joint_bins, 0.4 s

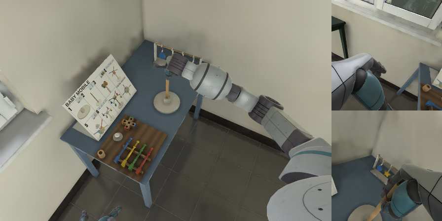R joints 56 41 -31 88 16 -89 74, 823 -439 264, 12 5 -99, 59 -81 3, 5, tips 21 44 153, 35 72 155, 9 66 153. L joints 3 29 -1 135 13 -73 90, 547 262 222, 43 -54 -72, -63 -75 19, 119, tips 21 14 152, 30 -130 154, 6 -130 154. Torso joints 527. Base. Camera 248 224 1251, 36 -41 -84, -73 -68 2

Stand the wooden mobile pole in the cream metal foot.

126 128 128 127 127 131 129 0 128 128 128 128 128 128 128 128 128 128 128 128 128 128 128 128 255 128 128 128 128 128 128 128 128 128 128 128 128 128
